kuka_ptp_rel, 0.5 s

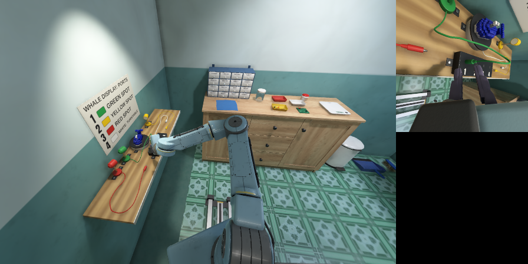R joints 32 76 77 114 -148 57 -5, 639 188 99, 67 37 -65, 71 -5 70, 21. Torso joints 515. Base. Head -21 40. Camera 19 154 713, 71 -28 -64, -37 -93 0

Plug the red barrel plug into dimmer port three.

PTP_REL {A1 -8.46, A2 -7.50, A3 -8.82, A4 3.96, A5 -11.58, A6 12.59, A7 -3.17}
